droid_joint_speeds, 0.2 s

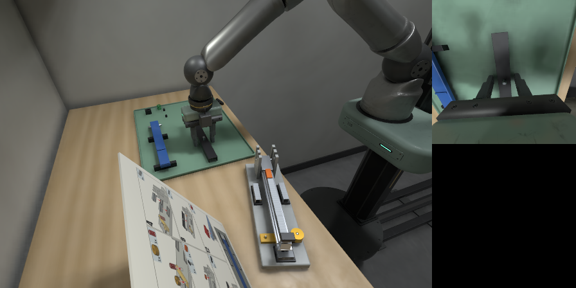R joints 15 48 6 81 -5 51 -96, 640 -119 22, 0 0 -100, -100 2 0, 46. Torso joints 487. Camera 801 447 469, -26 -74 -62, -94 35 -2

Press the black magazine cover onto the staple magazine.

[0.00, 0.00, 0.00, 0.00, 0.00, 0.00, 0.00, 0.58, 0.000]
